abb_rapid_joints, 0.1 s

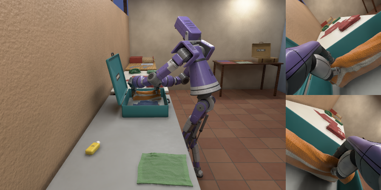R joints 42 -4 -62 80 -32 -115 100, 438 -16 104, 18 -25 -95, 56 -77 31, 8, tips 7 37 123, 19 58 125, 5 61 125, -14 61 123. L joints 58 22 -37 51 88 -47 -65, 612 117 104, 18 -25 -95, -56 77 -31, 2, tips 24 -44 122, 21 -64 126, 4 -59 124, -12 -55 122. Torso joints 507. Base. Camera -716 1727 683, 58 -76 -28, -80 -60 -2
T_ROB_R: MoveAbsJ [42.4,-4.0,-61.7,79.8,-32.0,-115.1,100.0], vmax, fine, tool0;
T_ROB_R: g_MoveTo 7.7;
T_ROB_R: Set_thumb [6.6,36.9,122.7];
T_ROB_R: Set_index [19.3,58.2,124.7];
T_ROB_R: Set_middle [4.7,60.9,125.3];
T_ROB_R: Set_ring [-13.5,60.6,123.4];
T_ROB_L: MoveAbsJ [57.9,22.0,-37.3,50.8,88.3,-47.4,-65.4], vmax, fine, tool0;
T_ROB_L: g_MoveTo 2.0;
T_ROB_L: Set_thumb [24.3,-44.0,122.0];
T_ROB_L: Set_index [21.4,-63.6,126.4];
T_ROB_L: Set_middle [3.9,-58.6,123.8];
T_ROB_L: Set_ring [-12.3,-55.1,121.6];
Set_torso [507.0];
Set_base [0.0,0.0,0.0];

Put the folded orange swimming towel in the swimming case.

T_ROB_R: MoveAbsJ [43.2,-4.9,-65.1,76.7,-29.0,-115.2,104.3], vmax, fine, tool0;
T_ROB_R: g_MoveTo 0.0;
T_ROB_R: Set_thumb [18.7,68.6,107.5];
T_ROB_R: Set_index [19.7,40.4,117.0];
T_ROB_R: Set_middle [4.6,50.2,120.4];
T_ROB_R: Set_ring [-11.7,51.2,120.1];
T_ROB_L: MoveAbsJ [56.3,22.5,-36.3,49.8,89.8,-47.5,-68.6], vmax, fine, tool0;
T_ROB_L: g_MoveTo 0.0;
T_ROB_L: Set_thumb [19.4,-69.6,108.6];
T_ROB_L: Set_index [19.9,-39.1,116.5];
T_ROB_L: Set_middle [4.4,-52.8,121.3];
T_ROB_L: Set_ring [-12.3,-55.7,121.6];
Set_base [0.0,0.1,0.0];
